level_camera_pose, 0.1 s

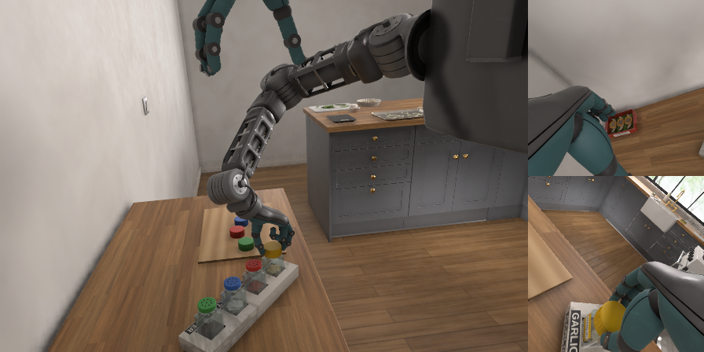R -12 487 794, -1 100 0, 90 0 45, 38, tips 16 21 124, 25 75 125, 6 75 125, -10 43 56. L -12 17 448, 0 100 0, 90 0 44, 96, tips 15 12 123, 21 -106 124, 4 -106 125, -13 -107 122. Base. Camera 591, -2 35 94, 100 6 0
R497622449499600500590500545038t500500500i500500500m500500500r500500500 L497504362500600500590500544096t500500500i500500500m500500500r500500500 B500500500

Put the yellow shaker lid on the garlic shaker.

R497622449500600500600500495024t503531490i497482496m500485495
